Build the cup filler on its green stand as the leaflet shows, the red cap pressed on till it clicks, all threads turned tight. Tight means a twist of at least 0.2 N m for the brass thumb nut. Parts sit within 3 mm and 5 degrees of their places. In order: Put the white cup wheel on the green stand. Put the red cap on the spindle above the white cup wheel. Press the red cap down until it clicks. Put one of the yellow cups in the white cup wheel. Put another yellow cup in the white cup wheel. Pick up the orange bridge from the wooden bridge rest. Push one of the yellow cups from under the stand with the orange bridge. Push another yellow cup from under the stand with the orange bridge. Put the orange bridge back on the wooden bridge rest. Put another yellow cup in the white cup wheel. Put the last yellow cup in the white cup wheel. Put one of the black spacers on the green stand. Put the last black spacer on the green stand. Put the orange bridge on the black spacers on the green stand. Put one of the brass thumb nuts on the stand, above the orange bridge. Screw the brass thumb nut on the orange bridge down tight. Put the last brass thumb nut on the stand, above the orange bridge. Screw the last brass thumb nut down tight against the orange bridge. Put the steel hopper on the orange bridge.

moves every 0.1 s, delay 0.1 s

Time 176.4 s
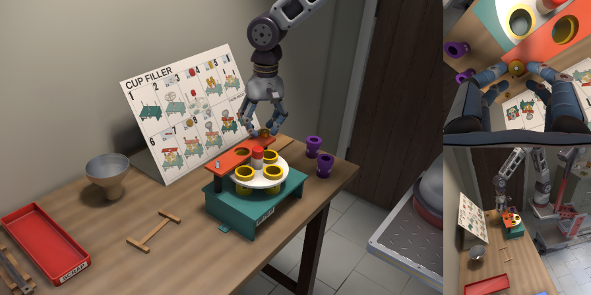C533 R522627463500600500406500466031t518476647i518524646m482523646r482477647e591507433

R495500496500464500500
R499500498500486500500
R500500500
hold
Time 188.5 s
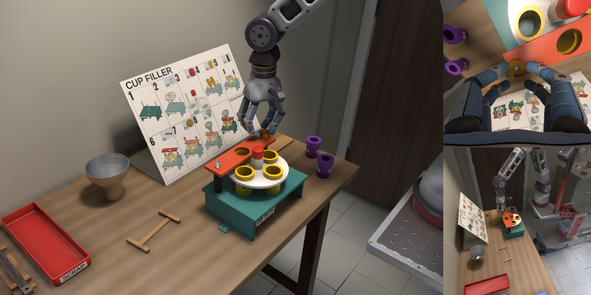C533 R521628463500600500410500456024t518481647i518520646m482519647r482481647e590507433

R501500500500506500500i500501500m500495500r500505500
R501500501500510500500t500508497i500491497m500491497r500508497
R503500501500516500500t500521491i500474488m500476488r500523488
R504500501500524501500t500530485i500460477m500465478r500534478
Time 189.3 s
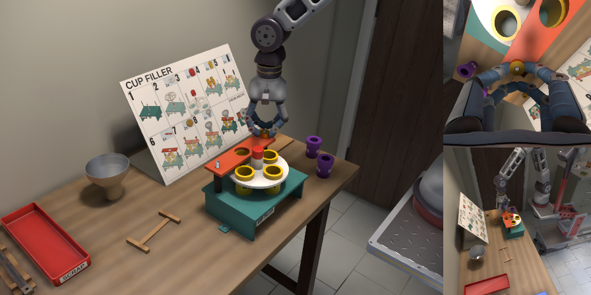C533 R524628463500600500403500524018t518484646i518517646m482505642r482495641e592506433

R507499495500559500500t500529485i500460476m500474483
R506499493500559500500
R504499492500559500500t500528485i500461477r500526484
R503499492500559500500
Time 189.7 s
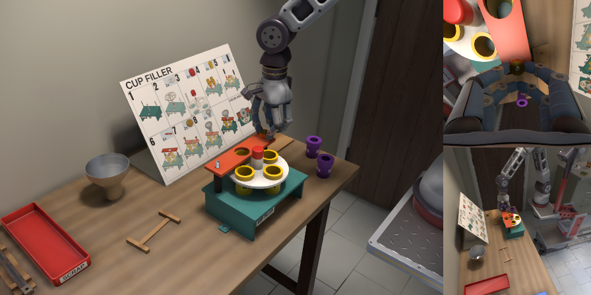C533 R527628461500600500453500588018t518484646i518518646m482505642r482495641e594505432

R501499491500559501500t501528486m500475484r500525484
R499500491501559501500
R497499492500559500500i500461478
R496499493500558500500
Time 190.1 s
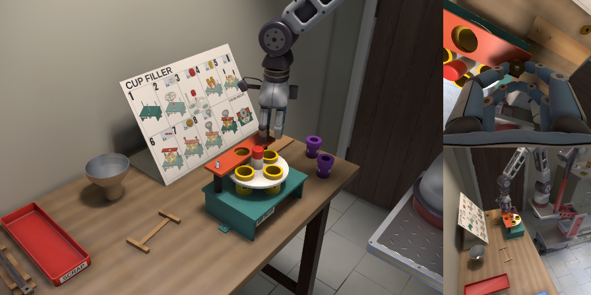C533 R528628457500600500534500594018t518483646i518518646m482505642r482495642e595505430

R495500494500551500500i500462478r500525485
R495500495500544500500t501528486m500476485r500524485
R495500498500537500500
R495500500501532500500
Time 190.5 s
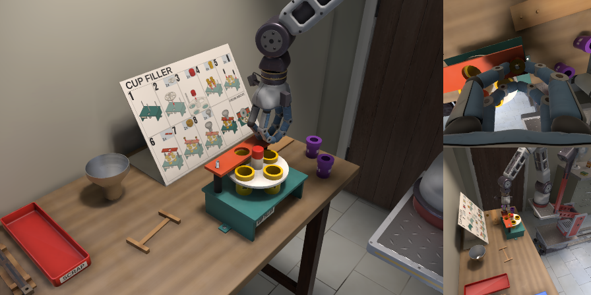C533 R526628454500600500586500551018t518484646i518517646m482505642r482495642e594505429

R496500500501526500500t501526487i499463479m500477486r500523486
R497500499500521500500i499464480
R499500500500513500500
R500500500t501525488i499465481m500478487r500522487
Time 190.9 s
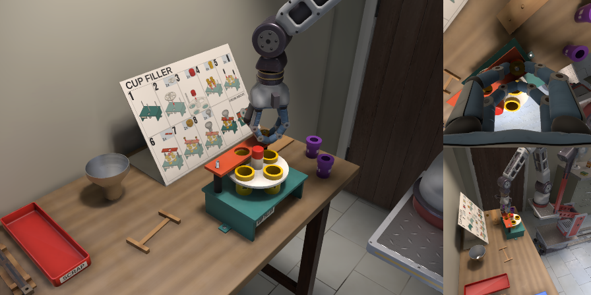C533 R524628454500600500598500520018t517484646i518517646m482505642r482495642e593505429

Ri499465481
Ri499465481
R500500500500502500500i499465481
R499500500500510500500i499465481
R498500500500516500500i499465481m500479487r500521488
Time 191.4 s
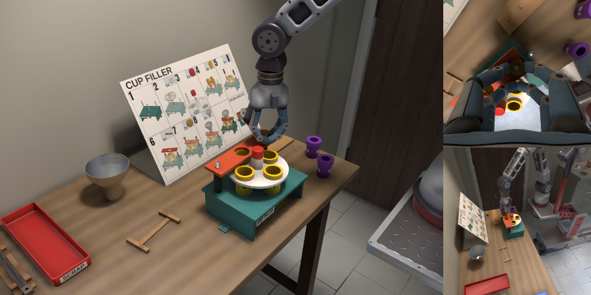C533 R524628454500600500599500517018t517484646i518517646m482505642r482495642e593505429

R498500500500513500500t502525488i498465481
Ri498466481
Ri498465481
Ri498465481
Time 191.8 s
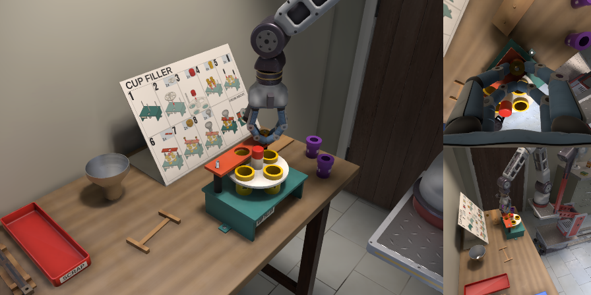C533 R523628454500600500600500503018t517483646i518517646m482505642r482495642e592505429

R500500500500503500500i498465481
R499500500500510500500i498466481
R498500500500517500500i497466481
R498500500500514500500i497466481
Ri497466481
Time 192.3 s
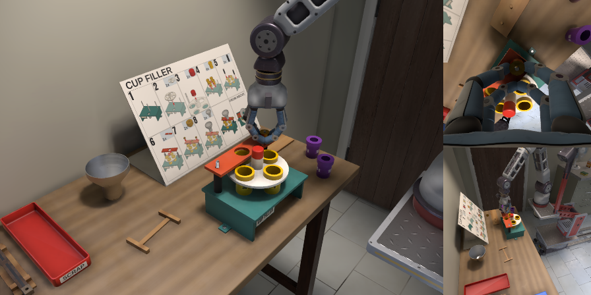C533 R523628454500600500600500492018t517483646i518517646m482505642r482495642e592506429

Ri497465481
Ri497465481
Rt502519492i497473487m500484491r500516491
R500500500500500500500t501507498i499490497m500494498r500506498
R501500500500498500500t500499500i500500501m500500501r500500501
R502500501500492500500i500501500m500501500r500499500
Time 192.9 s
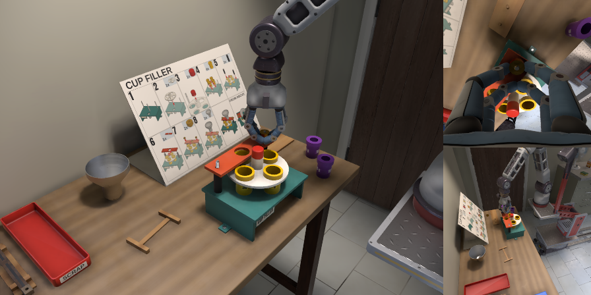C533 R523628454500600500599500488019t517483647i518518646m482505642r482495642e592506429

R503500501500485500500t500499499
R505500501500468500500i500500499m500500499r500500499
R507500502500452500500t500498499i500502499m500502499r500498499
R508500503500443500500t501495500i500505500m500509501r500490501
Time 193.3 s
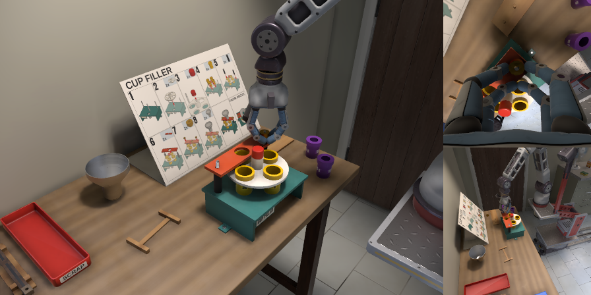C533 R524628454500600500599500512023t517480646i518520647m482507643r482493643e593505429

R508500505500441500500t501494501m500512503r500488503
R507500506500440500500t501497500m500512503r500488503
R505500508500440499500t501500500i500501500m500508502r500492502
R503500509500441499500m500505501r500495501
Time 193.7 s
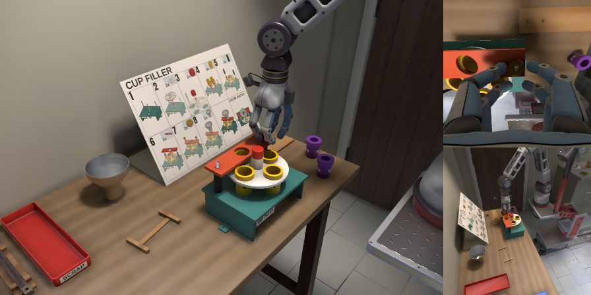C533 R527628456500600500558500582033t518475647i518524646m482518645r482482645e595505430

R501500509500441500500i500499500m500503501r500497501
R499500509500441500500
R497500509500440500500r500499501
R496500508500440500500
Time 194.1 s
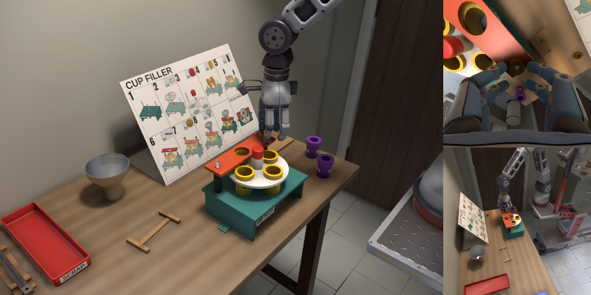C533 R528628460500600500477500597031t518476646i518524646m482523646r482477646e595505431

R495500507500441500500
R493500505500441499500
R491500504500440499500
R491500502500440500500
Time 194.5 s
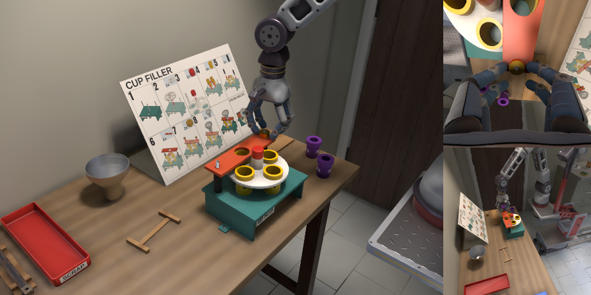C533 R525628463500600500412500547031t518476646i518523646m482523646r482476647e593506432

R491500501500445500500
R494500500500464500500
hold
R500500500
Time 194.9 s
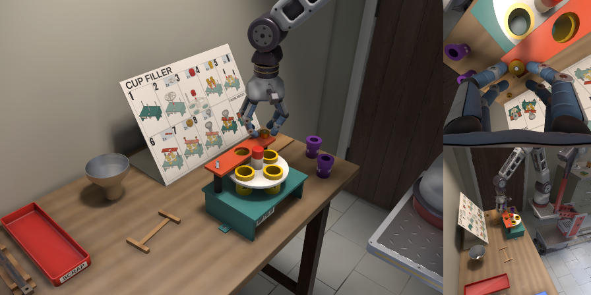C533 R522628463500600500403500477031t518476646i518523646m482523646r482476647e590507433

hold
Rt500501500i500499500m500499500r500502500
R501500500500502500500t500505500i500495500m500495500r500505500
R501500500500503500500t500508500i500492500m500492500r500509500
R501500500i500496500m500495500r500505500
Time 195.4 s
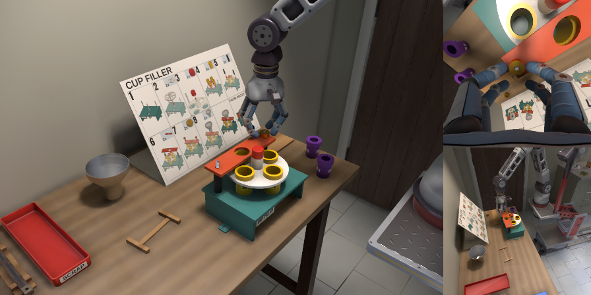C533 R522628463500600500403500476028t518478646i518522646m482522646r482478647e591507433

R501500500500502500500t500504500i500501500m500495500r500505500
R502500500500508500500t500505498i500491497m500493497r500508497
R502500500500515500500t500516493i500473489m500477490r500524489
R503500500500520500500t500526486i500460477m500466479r500535478
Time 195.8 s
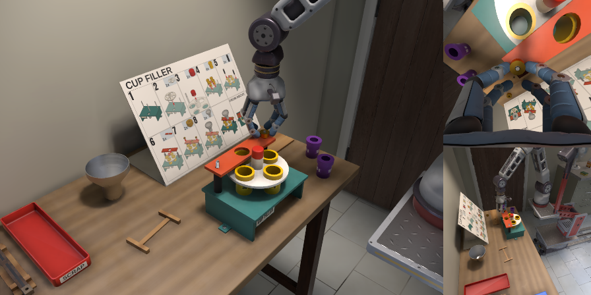C533 R523628463500600500402500482021t518483647i518520647m482514646r482486646e591507433

R504500500500523500500t500529484i500458474m500469479r500531479
R505500499500530500500i500459476m500472482r500527482
R506500499500536500500t502528486i500460477m500474484r500526484
R504500500500526500500t503527486
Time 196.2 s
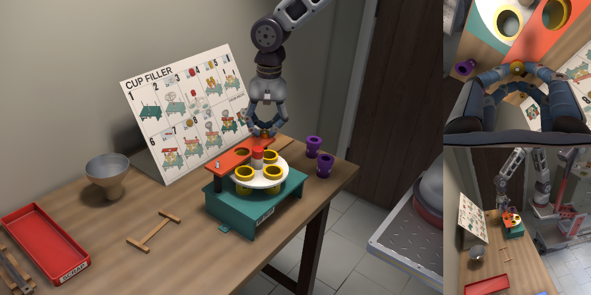C533 R524628463500600500401500515018t516484646i518518646m482505642r482496642e592506433

R502500500i499461478m500475485r500525485
Rt502525487i499463479m500476485r500524485
Rt502524488i499464480m500477486r500523486
Rt501518492i499472487m500483491r500517491
Rt500506498i500490497m500494497r500506497
Rt500499500i500500501m500499500r500501500
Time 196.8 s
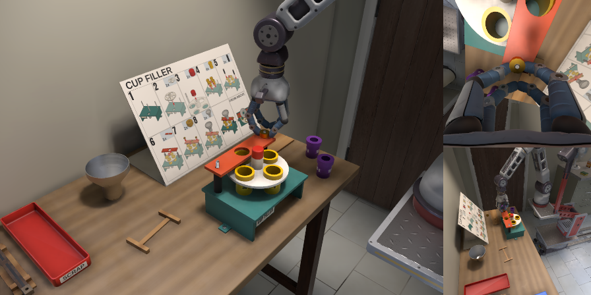C533 R525628464500600500407500537017t517484646i518517646m482505642r482495642e593506433

R499501497i500501500m500501500r500499500
hold
Rt501500499i500500499m500500499r500500499
R500501499t500499499i500502499m500502499r500498499
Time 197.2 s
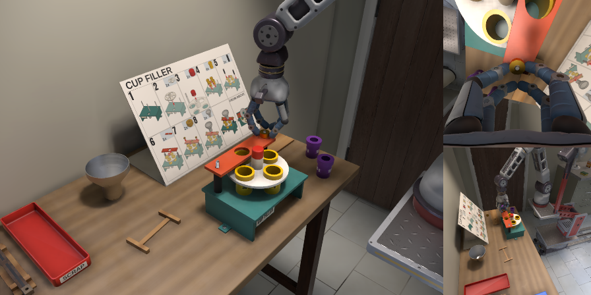C533 R525628463500600500407500537022t517481647i518520647m482508643r482493643e593506433

R500501499500500500500t501494499i500506499m500510501r500490501
R500500500t501492500i500508500m500514503r500485503
R500499500t501494500i500508500m500513503r500486503
R500497501t501499501i500504501m500509503r500491503
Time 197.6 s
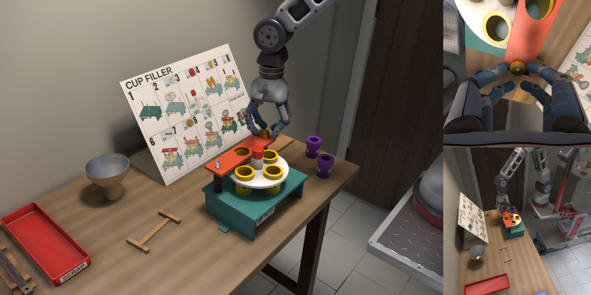C533 R525628463500600500407499537032t518476646i518524646m482515644r482485644e593506433

R500491503500504499500i500499501r500495502
R500486509501509499500r500497501
R500490526502518498500i500497500
R502499544503526496500m500501500
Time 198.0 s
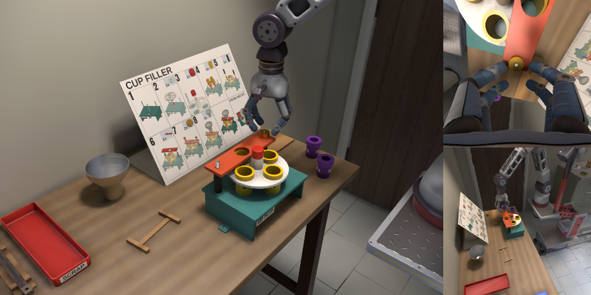C533 R525625465500600501410500543036t519475647i518527647m482524647r482476647e594505432

R502506555503531495500
R502507557504533496500
R501510557505535496500
R502515556505536495500
